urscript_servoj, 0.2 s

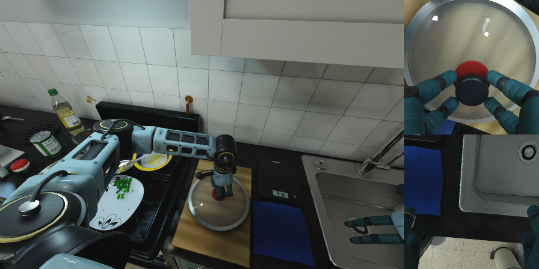R joints 57 58 -56 106 72 -89 106, 499 -260 193, 16 8 -98, 43 -90 -1, 112, tips 18 -71 128, 19 71 128, -19 71 129, -19 -71 128. L joints 68 46 -88 104 -108 81 104, 448 175 92, 0 0 -100, 70 72 0, 32, tips 19 24 131, 19 -24 131, -19 -24 131, -19 24 131. Torso joints 864. Base. Head 33 41. Camera 125 45 667, 63 41 -66, 54 -84 0
servoj([0.9966, 1.0117, -0.9798, 1.8459, 1.2643, -1.5593, 1.8526]) # right
rq_move(0) # right
set_thumb([0.018, -0.071, 0.128]) # right
set_index([0.019, 0.071, 0.128]) # right
set_middle([-0.019, 0.071, 0.129]) # right
set_ring([-0.019, -0.071, 0.128]) # right
servoj([1.1955, 0.8105, -1.5308, 1.8091, -1.8829, 1.4063, 1.8192]) # left
rq_move(181) # left
set_thumb([0.019, 0.024, 0.131]) # left
set_index([0.019, -0.024, 0.131]) # left
set_middle([-0.019, -0.024, 0.131]) # left
set_ring([-0.019, 0.024, 0.131]) # left
set_torso([0.864])
set_base([0.000, 0.000, 0.0000])
set_head([0.5762, 0.7141])

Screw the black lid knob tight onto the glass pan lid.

servoj([0.9991, 1.0116, -0.9787, 1.8462, 1.2662, -1.5625, 1.8528]) # right
set_thumb([0.019, -0.071, 0.128]) # right
servoj([1.1685, 0.8089, -1.4960, 1.8093, -1.8951, 1.4268, 2.4940]) # left
set_torso([0.863])
set_head([0.5745, 0.7140])
